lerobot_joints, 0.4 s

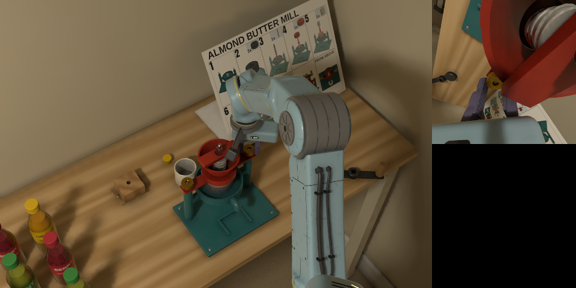R joints 30 31 13 102 -24 56 14, 531 -174 967, -1 0 -100, 66 75 0, 27. Torso joints 508. Base. Camera -136 358 2062, 51 -35 -79, -55 -83 1
{"j1.pos": 29.8, "j2.pos": 31.0, "j3.pos": 13.3, "j4.pos": 102.1, "j5.pos": -24.3, "j6.pos": 56.3, "j7.pos": 14.1, "grip.pos": 37, "t1.pos": 508.0, "forward.pos": 0.0, "left.pos": 0.0, "turn_left.pos": 0.0}

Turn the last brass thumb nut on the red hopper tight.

{"j1.pos": 32.9, "j2.pos": 31.0, "j3.pos": 18.1, "j4.pos": 103.0, "j5.pos": -27.7, "j6.pos": 56.3, "j7.pos": -2.8, "grip.pos": 58, "t1.pos": 508.0, "forward.pos": 0.1, "left.pos": 0.2, "turn_left.pos": 0.0}
